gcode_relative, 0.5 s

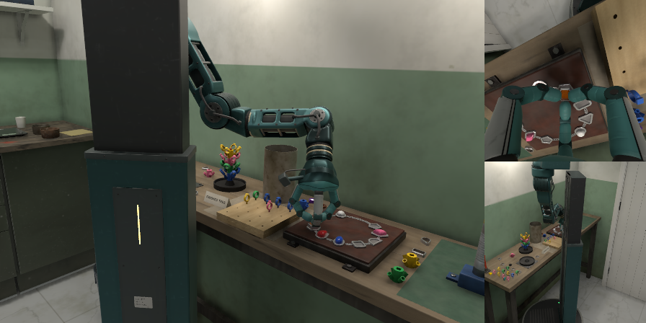R -130 -413 889, 0 0 -100, 100 -6 0, 13, tips 0 -16 136, 12 7 136, -12 7 136. Base. Camera -918 -278 1254, 96 5 -27, 6 -100 3

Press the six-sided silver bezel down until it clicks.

G91 G1 X0.0 Y0.2 Z-21.9 A0.0 B0.0 C0.0 S14.4
M100 (thumb) 0.0 0.8 1.1
M100 (middle) -1.7 0.3 1.4
